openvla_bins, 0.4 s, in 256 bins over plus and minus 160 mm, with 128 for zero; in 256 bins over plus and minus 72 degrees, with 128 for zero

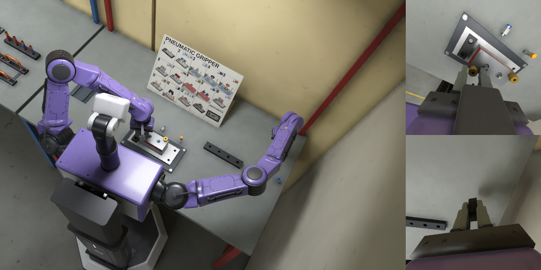R 345 41 1679, -13 45 88, 98 21 4, 19. L -265 -5 1578, -14 46 88, 99 15 8, 29. Base. Camera 1547, 13 -45 -88

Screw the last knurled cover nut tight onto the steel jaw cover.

128 128 128 128 128 128 1 127 128 128 129 127 125 0 128 128 128
